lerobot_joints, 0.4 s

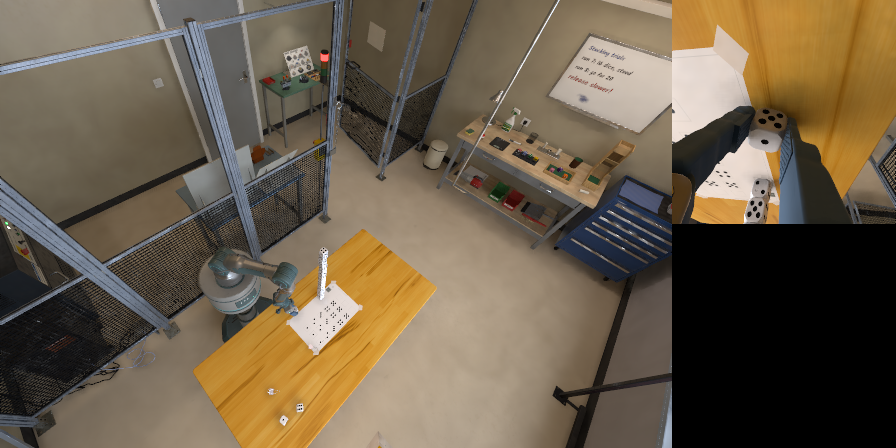R joints -24 67 129 155 33 158, 355 207 23, 12 31 -94, -93 36 0, 37. Torso joints 381. Base. Camera 959 -202 1926, -38 48 -79, 72 69 8
{"j1.pos": -23.8, "j2.pos": 67.2, "j3.pos": 129.4, "j4.pos": 154.5, "j5.pos": 33.2, "j6.pos": 158.2, "grip.pos": 41, "t1.pos": 381.1, "forward.pos": 0.0, "left.pos": 0.0, "turn_left.pos": 0.0}

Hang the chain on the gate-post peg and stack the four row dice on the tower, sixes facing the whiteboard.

{"j1.pos": -23.3, "j2.pos": 58.8, "j3.pos": 134.5, "j4.pos": 151.9, "j5.pos": 30.2, "j6.pos": 160.7, "grip.pos": 36, "t1.pos": 381.2, "forward.pos": 0.0, "left.pos": 0.0, "turn_left.pos": 0.0}
